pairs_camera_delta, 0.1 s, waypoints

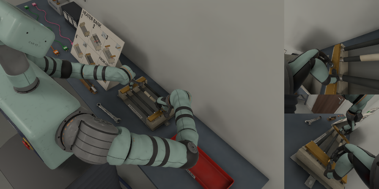R 95 81 1169, 2 65 76, -62 -59 52, 11, tips 14 22 91, 16 53 91, 6 38 53. L -52 -51 1283, 1 63 77, -16 76 -63, 9, tips 15 -23 90, 15 -53 90, 6 -38 53. Base. Camera 1011, -1 -64 -77

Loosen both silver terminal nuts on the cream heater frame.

R: position x=+3 y=+0 z=-1 rotation rx=+1.0 ry=+25.9 rz=+31.0 grip=-1 thumb thumb_x=+1 thumb_y=+1 thumb_z=-1 index index_x=-1 index_y=+2 index_z=+0 middle middle_x=+0 middle_y=-1 middle_z=+5 | L: position x=+1 y=-2 z=+1 rotation rx=+0.1 ry=+23.7 rz=+29.1 grip=+2 thumb thumb_x=-1 thumb_y=+3 thumb_z=+0 index index_x=+0 index_y=-1 index_z=+1 | base forward=+0 left=+0 turn_left=+0.0
